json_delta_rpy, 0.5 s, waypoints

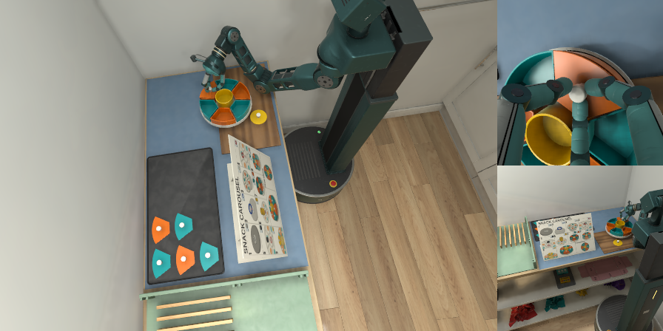R 559 -143 105, 36 25 -90, -62 -66 -43, 15, tips 0 -18 152, 13 7 152, -13 8 151. Base. Camera 434 668 1117, 1 -37 -93, -99 14 -6

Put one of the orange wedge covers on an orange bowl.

{"arm": {"position": {"x": 1.6, "y": -1.1, "z": -4.6}, "rotation": {"roll": 2.8, "pitch": 3.4, "yaw": 0.1}, "grip": 0.00, "thumb": {"thumb_x": 0.0, "thumb_y": 7.2, "thumb_z": -3.3}, "index": {"index_x": -12.0, "index_y": -3.0, "index_z": -6.0}, "middle": {"middle_x": 9.4, "middle_y": -5.7, "middle_z": -4.7}}}
